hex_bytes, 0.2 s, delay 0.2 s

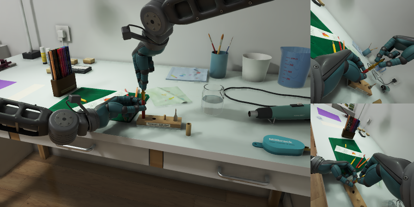R -37 247 652, -1 100 -1, -35 1 94, 0, tips 15 36 124, 16 54 126, 7 44 66, -10 42 58. L -41 316 649, 100 3 -1, -1 -1 -100, 4, tips 16 -39 124, 22 -59 123, 5 -59 122, -10 -40 67. Base. Camera 372, 0 43 90, 100 0 0

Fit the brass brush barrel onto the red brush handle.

7F18027FD805806C71FFF800800800800800800800800800800800800800800800800800800FFF800800800800800800800800800800800800800800800
